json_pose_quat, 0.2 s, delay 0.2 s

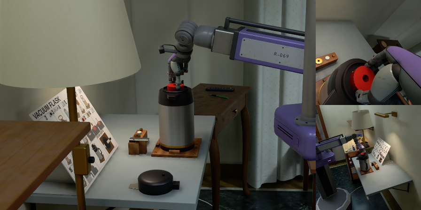R 432 466 257, 0 1 -100, 100 6 0, 52, tips 15 12 122, 24 79 123, 6 79 123, -8 28 67, -16 30 58. Base. Camera -1286 804 694, 95 -15 -28, -17 -99 -4
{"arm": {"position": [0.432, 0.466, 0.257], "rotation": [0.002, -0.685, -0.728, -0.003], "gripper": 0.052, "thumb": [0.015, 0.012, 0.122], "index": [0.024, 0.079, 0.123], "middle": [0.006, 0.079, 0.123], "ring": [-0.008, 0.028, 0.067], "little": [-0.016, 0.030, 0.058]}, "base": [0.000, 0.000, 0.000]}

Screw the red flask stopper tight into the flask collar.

{"arm": {"position": [0.432, 0.467, 0.256], "rotation": [-0.004, -0.919, -0.394, -0.002], "gripper": 0.037, "thumb": [0.017, 0.027, 0.119], "index": [0.023, 0.068, 0.122], "middle": [0.006, 0.068, 0.121], "ring": [-0.008, 0.028, 0.064], "little": [-0.016, 0.031, 0.057]}}
